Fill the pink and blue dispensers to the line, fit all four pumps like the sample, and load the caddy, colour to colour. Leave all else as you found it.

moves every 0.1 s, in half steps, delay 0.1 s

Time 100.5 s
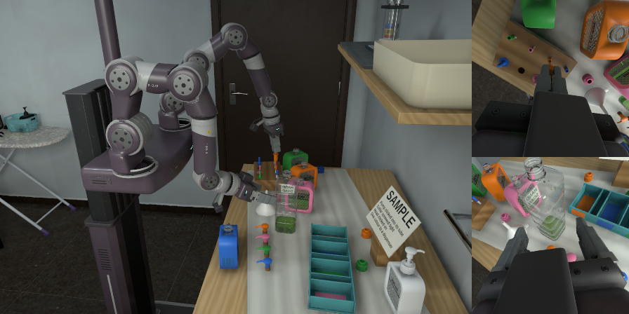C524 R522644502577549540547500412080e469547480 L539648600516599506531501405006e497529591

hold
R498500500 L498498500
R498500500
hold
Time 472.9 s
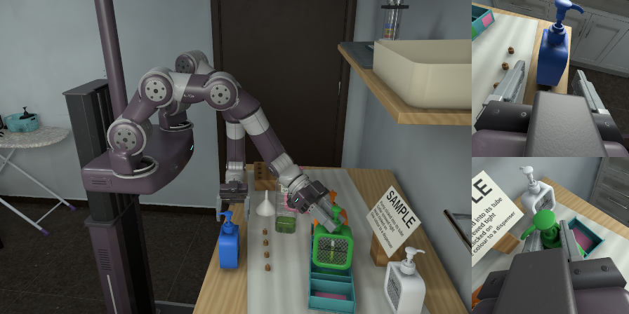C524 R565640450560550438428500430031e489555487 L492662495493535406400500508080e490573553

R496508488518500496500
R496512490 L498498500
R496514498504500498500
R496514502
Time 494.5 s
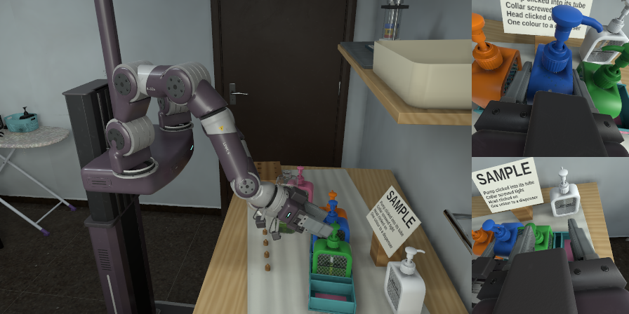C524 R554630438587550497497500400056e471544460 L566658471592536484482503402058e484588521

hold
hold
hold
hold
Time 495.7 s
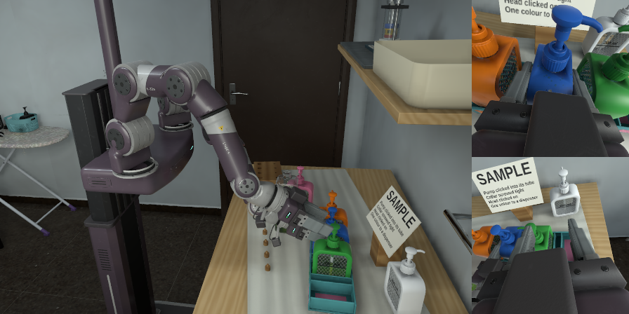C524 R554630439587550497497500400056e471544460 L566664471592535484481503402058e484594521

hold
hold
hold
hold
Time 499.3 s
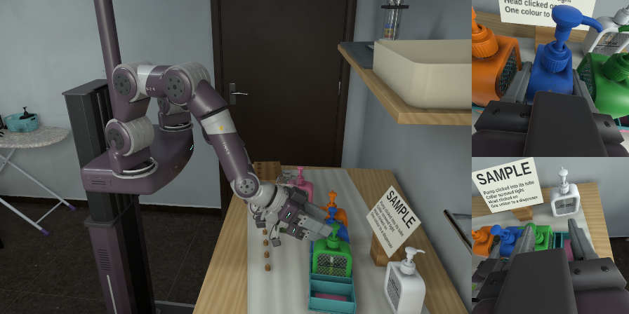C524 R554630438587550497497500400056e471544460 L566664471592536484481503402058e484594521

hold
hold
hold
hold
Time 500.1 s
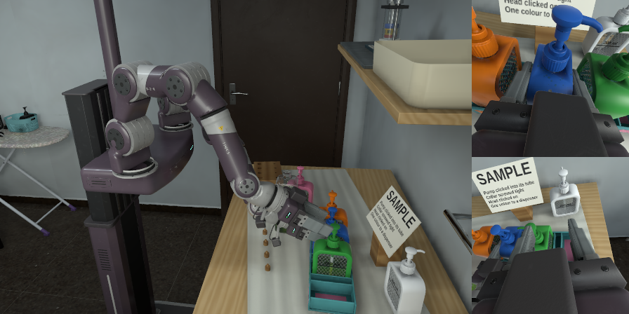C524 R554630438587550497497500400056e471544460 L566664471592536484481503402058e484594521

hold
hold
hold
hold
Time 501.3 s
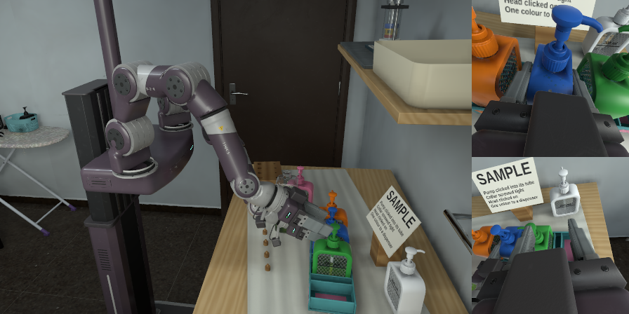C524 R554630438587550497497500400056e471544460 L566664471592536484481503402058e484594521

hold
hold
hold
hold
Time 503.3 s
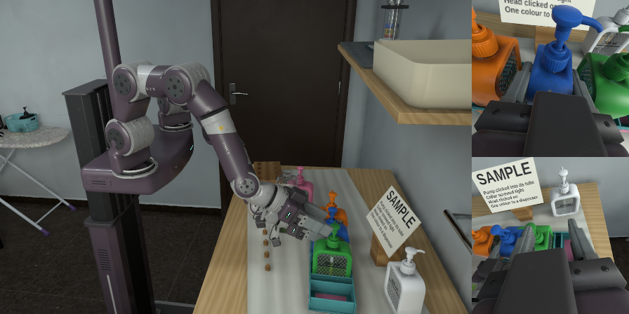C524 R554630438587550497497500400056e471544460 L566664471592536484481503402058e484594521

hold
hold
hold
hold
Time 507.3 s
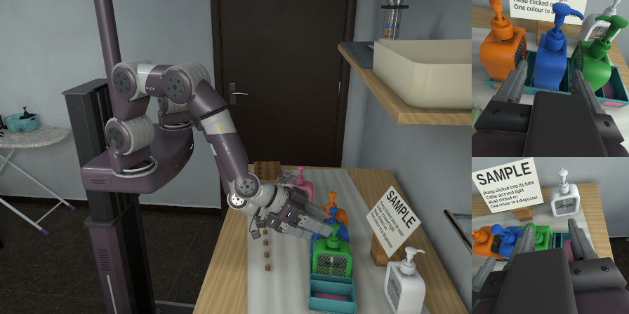C524 R554630438587550497497500400056e470544460 L550656475591536482481501402072e476580521

L501414544475502527500
R504488518498500500500 L507416544475504527500
R511472540 L509416542475504527500
R517456562494502498500 L511416546477506530500
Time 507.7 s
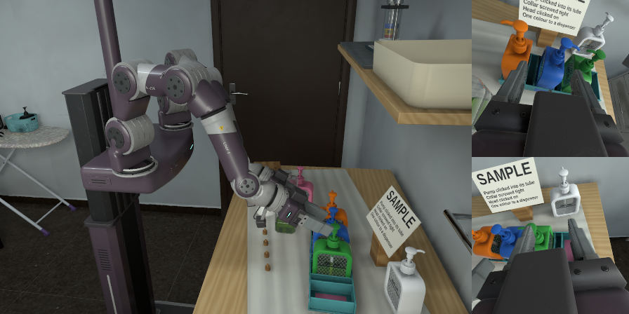C524 R555630439587550497497500400056e470543461 L549639482583549473480481404072e475556533

R520444578492502494500 L515416552479508532500
R516442590488502492500 L517418560483510532500
R506448596482502490500 L517422566487510530500
R494456598478502486500 L516430576493510528500
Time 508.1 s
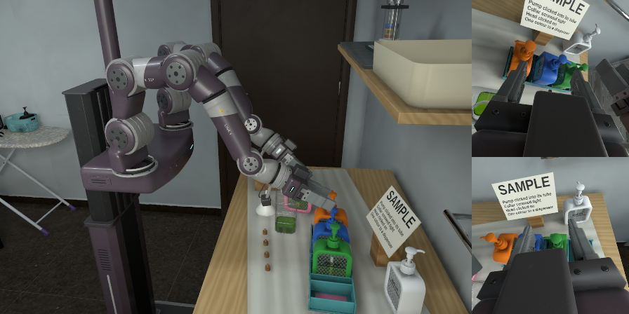C524 R559620454588546493495495400056e468538472 L552623492569560460481463409072e474541550

R484464600474502483500 L518440586501510526500
R478474600470504479500 L520452594509510524500
R472482599466506477500 L522464603516510522500
R470490597462506477500 L520480606524508521500
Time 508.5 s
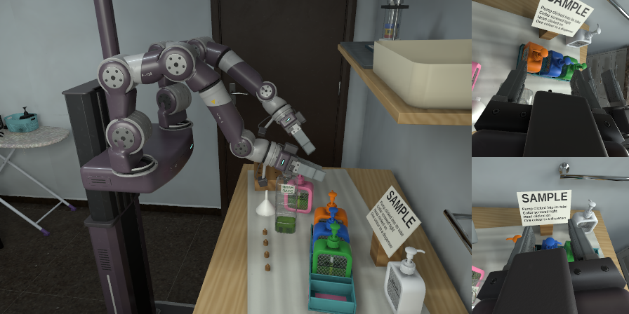C524 R557612476593533484492477403056e464536486 L556610509554572456482459411072e471538564

R468492597459506475500 L516492612530506519500
R466500599461504473500 L512506612534504517500
R466506601463504475500 L508512610536502515500
R468516601470504479500 L504516602536500511500
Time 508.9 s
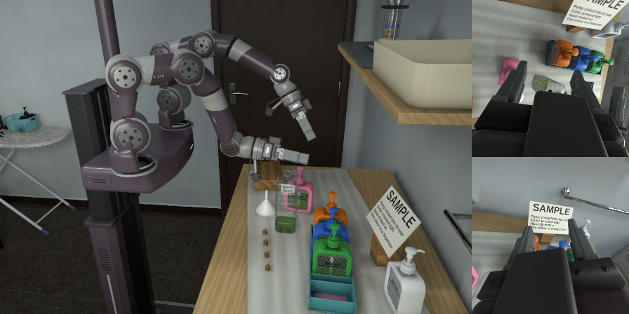C524 R551611497596512474482454413056e465542502 L561608531541585468481474405072e475533569

R470528599480502486500 L502518594532498509500
R474542595498500496500 L500516580528498509500
R480556590516498508500 L500512568522498506500
R486570584534494521500 L499508546516498504500
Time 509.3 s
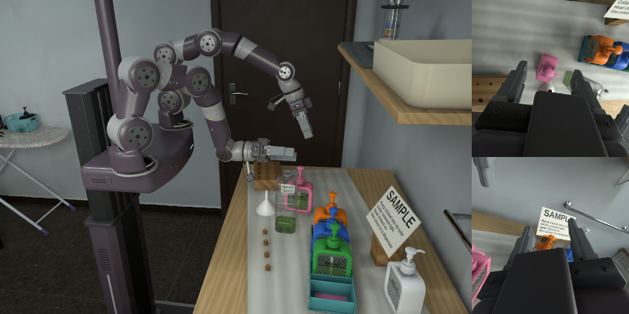C524 R545617518596499471476444421056e466555518 L562612550535593488482494402072e478532572

R490578580547492531500 L498502522
R492578574557490537500
R495572566561490539500
R495562558555492537500
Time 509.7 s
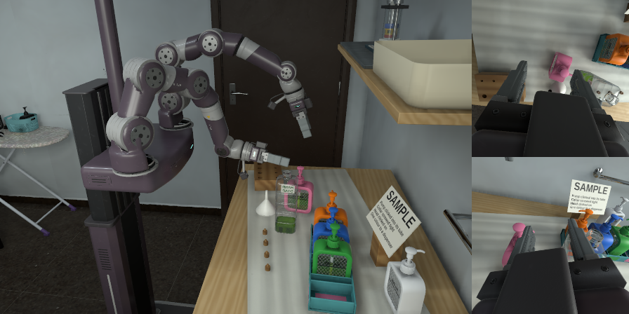C524 R543632535595525479488467406056e464557525 L562613557534594494483500401072e480533572

R495552550547492531500
R497536534534494523500
hold
hold
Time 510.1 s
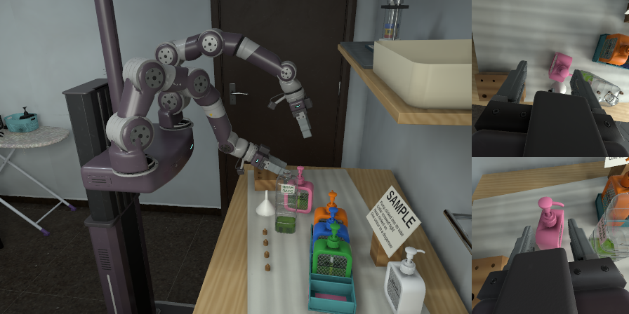C524 R543644546587548495496498400056e465557525 L562613557534594494483500401072e480533572

R496498498
hold
R498498498
L496498498
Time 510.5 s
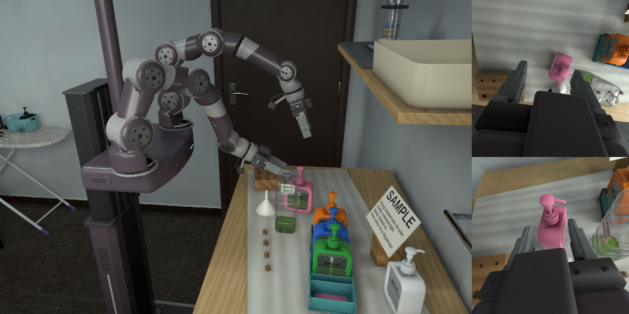C524 R543644546587550497496500400056e465556524 L562613557534594494483500401072e480533572

R500498494 L496498494
R498498494 L496498494
hold
hold
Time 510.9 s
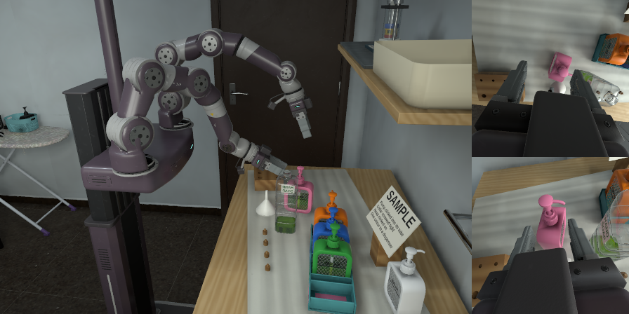C524 R543644546587550497496500400056e465556524 L562613556534594494483500401072e479533572

hold
hold
hold
hold
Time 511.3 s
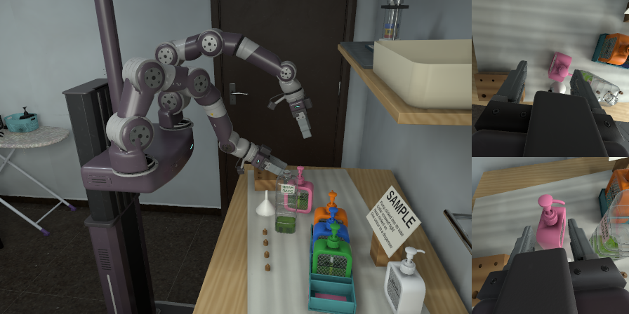C524 R543644546587550497496500400056e465556524 L562613556534594494483500401072e479533572

R520510500 Le498508500
R540522503
R548526499
R546522499
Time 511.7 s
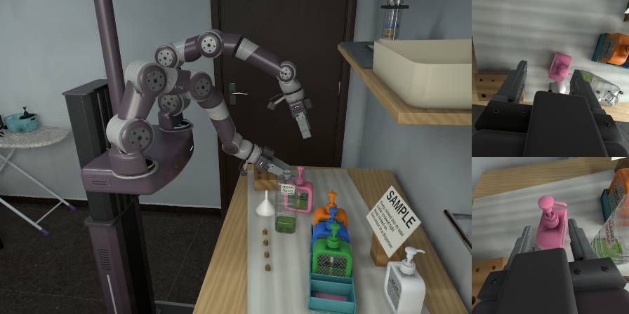C524 R547647546587550497496499400056e468560524 L562613556534594494483500401072e479534572

R540522497
R534518499
R524514499
R516510498
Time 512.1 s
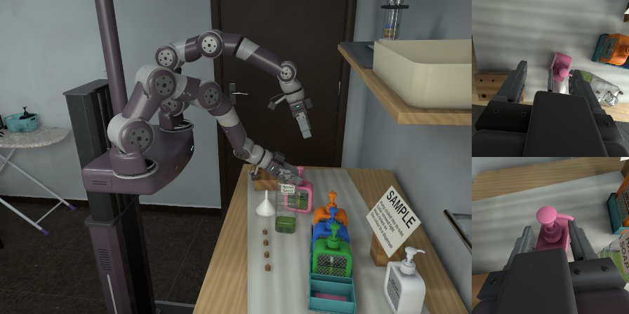C524 R557652546587550496496499400056e474566524 L562613556534594494483500401072e479534572

R510504498
R506502498
hold
hold
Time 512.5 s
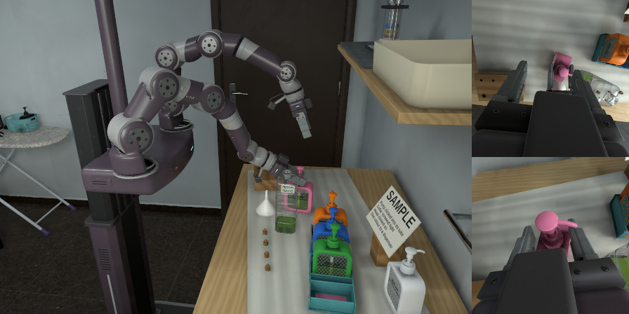C524 R560653546587550497496499400056e475569524 L562613556534594494483500401072e479534572

R496498498500500500460
R498498498500500500460
R498498498500500500465
hold
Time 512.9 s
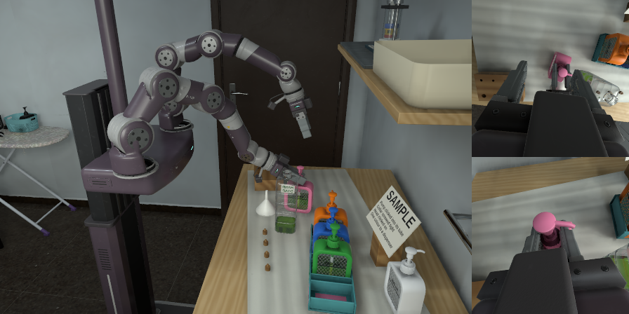C524 R560653546587550497496499400031e475569524 L562613556534594494483500401072e479534572

hold
hold
hold
hold
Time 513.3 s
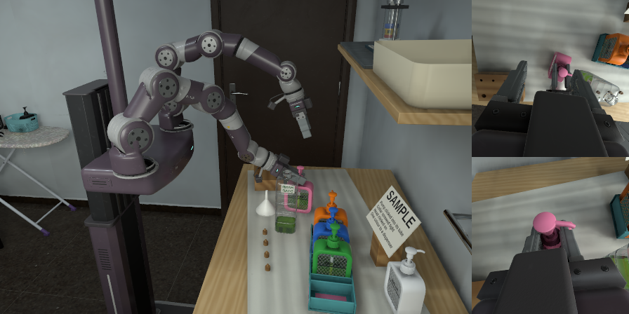C524 R560653546587550497496500400031e475569524 L562613556534594494483500401072e479534572

hold
hold
hold
hold
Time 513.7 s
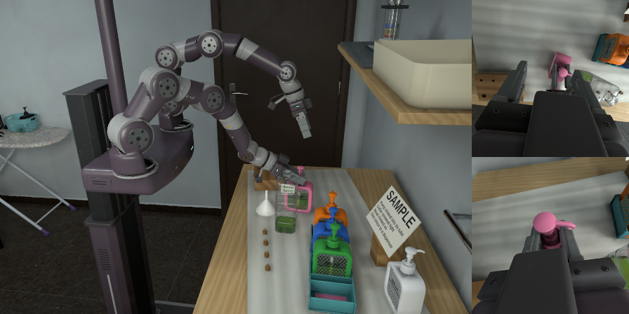C524 R560653546587550497496500400031e475569524 L562613556534594494483500401072e479534572

hold
hold
hold
hold
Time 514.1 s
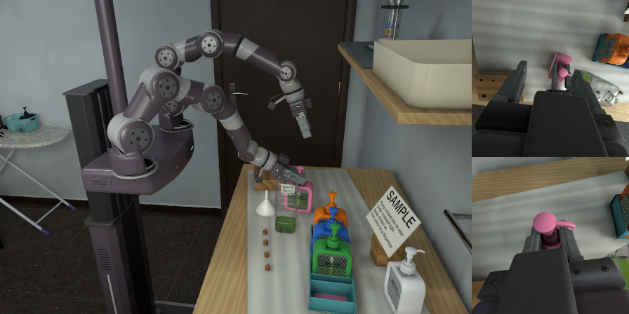C524 R560653546587550497496500400031e475569524 L562613556534594494483500401072e479534572

hold
hold
hold
hold
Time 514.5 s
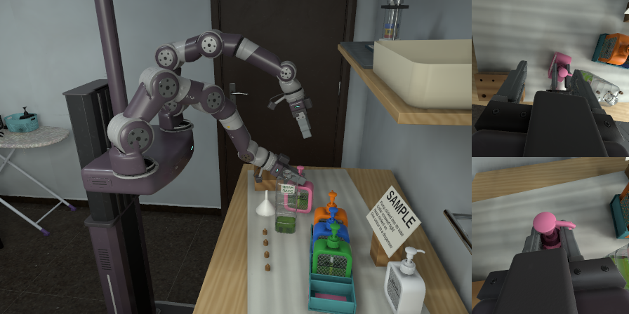C524 R560653546587550497496500400031e475569524 L562613556534594494483500401072e479534572

hold
hold
hold
hold
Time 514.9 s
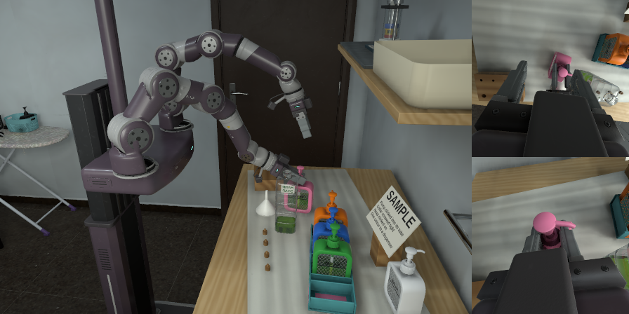C524 R560653546587550497496500400031e475569524 L562613556534594494483500401072e479534572

hold
hold
hold
hold
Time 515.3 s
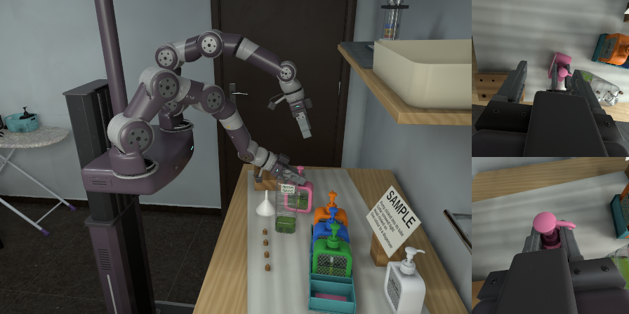C524 R560653546587550497496500400031e475569524 L562613556534594494483500401072e479534572

hold
hold
hold
hold
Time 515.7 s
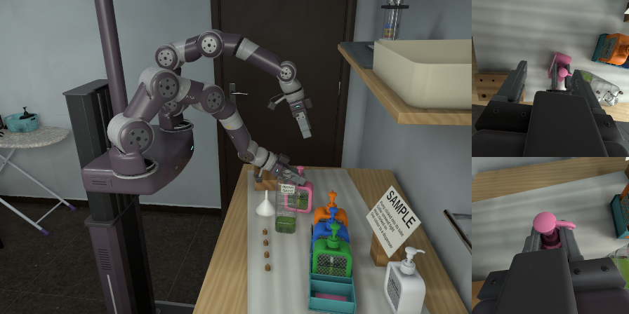C524 R560653546587550497496500400031e475569524 L562613556534594494483500401072e479534572

hold
hold
hold
hold
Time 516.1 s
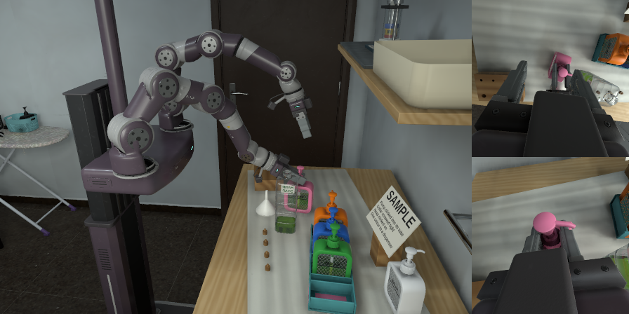C524 R560653546587550497496500400031e475569524 L562613556534594494483500401072e479534572

hold
R498468498
R496440498
R494418496504496498500
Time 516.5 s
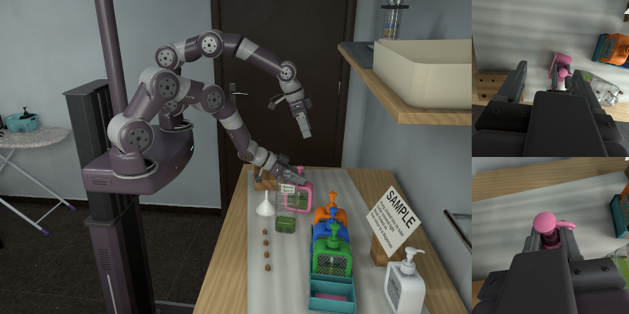C524 R559652546586550497497499400031e475567524 L562613556534594494483500401072e479534572

R486418490506494498500
R480420482506490498500
R474426477508486498500
R471426473510484498500
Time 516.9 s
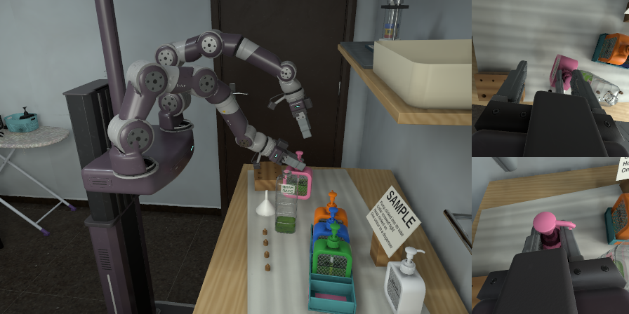C524 R557636544587550502501502400031e470553518 L562613556534594494483500401072e479534572

R469428471510484498500
R469430471510484498500
R469430469510484498500
R469430467510486498500e453454451 Le502502500
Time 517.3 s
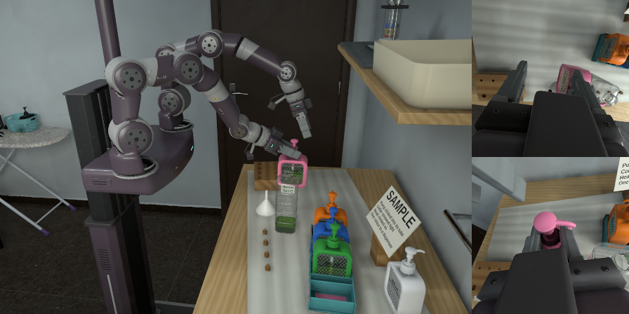C524 R551622539586549516513509401031e461542507 L562613556534594494483500401072e479534572

R467432467510486496500
R467434465508488496500
R467434461506490496500
R467432459506492496500
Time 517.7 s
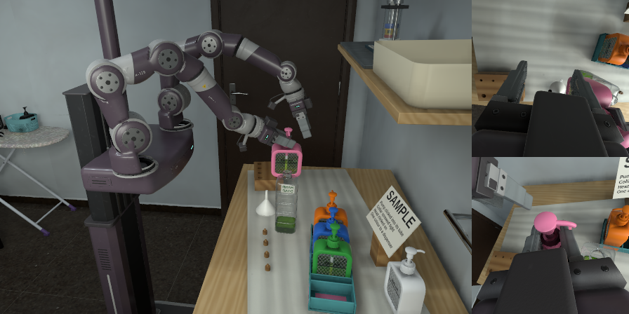C524 R544609532584546528523515404031e450533497 L562613556533594494483500401072e479534572

R469436457506496496500
R469440455
R469440451500502494500
R469444445498506494500
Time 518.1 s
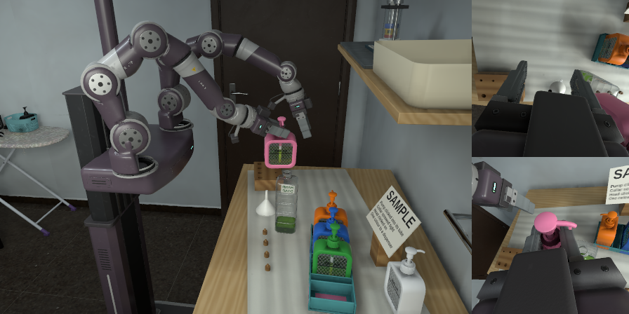C524 R537597523584544532527518405031e443521492 L562613556534594494483500401072e479534572

R471448441498510494500
R473456433496516496500
R476464427494520496500
R480476422490522496500
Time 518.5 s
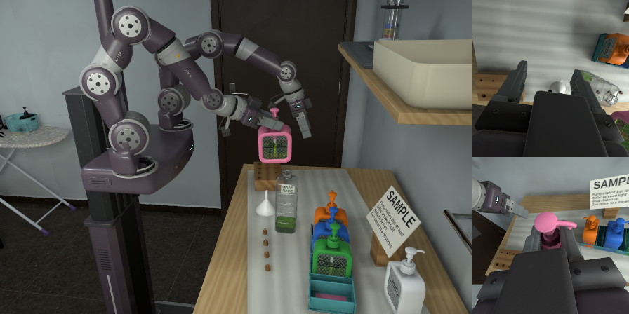C524 R531587511587542526521515403031e434512488 L562613556534594494483500401072e479534572

R484486420488524498500
R488498416488526502500
R492508414488524504500
R498518416488520504500
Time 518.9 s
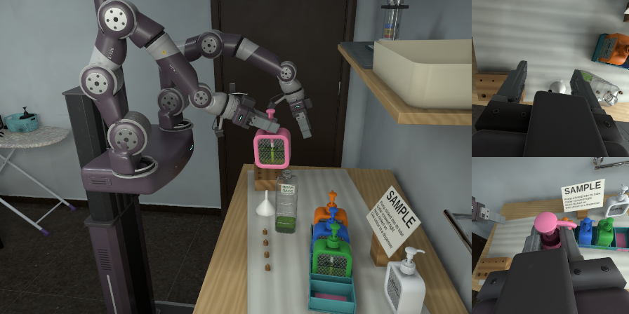C524 R528584494590544508506507400031e428509487 L562613556534594494483500401072e479534572

R502524420488518506500
R508528422488516508500
R512530424488516508500
R516532426488514510500
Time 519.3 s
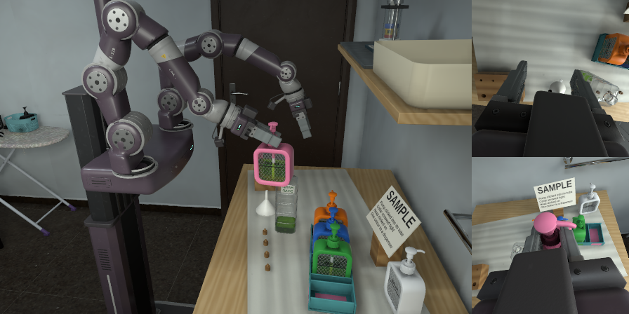C524 R528590477588548493493498400031e433509486 L562613556534594494483500401072e479534572

R518532428490512510500
R522530430492506508500
R527528433496502506500
R533524437500494506500
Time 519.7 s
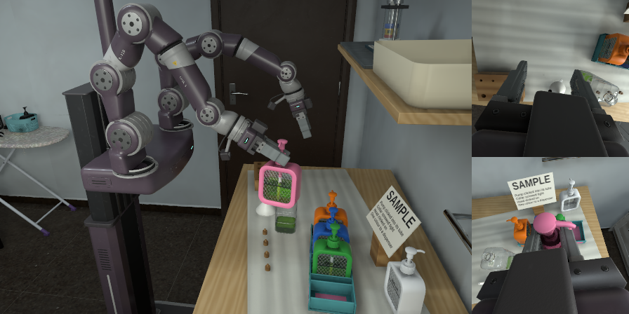C524 R533598462583553484487491401031e443512482 L562613556534594494483500401072e479534572

R539520439504488504500
R541516441506484500500
R543514443508484498500
R545516445510482496500
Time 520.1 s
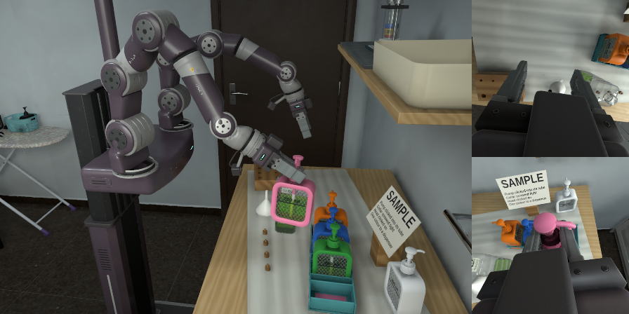C524 R541603449582556491494493400031e454516473 L562613556534594494483500401072e479534572

R547518447510482494500
R545526451508484494500
R543532455506488494500
R539542461506490494500
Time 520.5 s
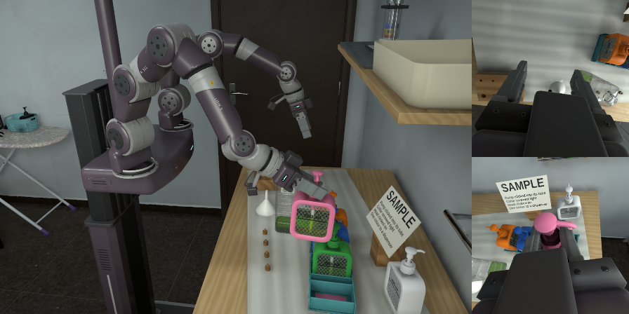C524 R551608438584554506507500400031e465523460 L562613556534594494483500401072e479534572

R535550467504492494500
R529560473
R520564478500498496500
R512568486498502496500
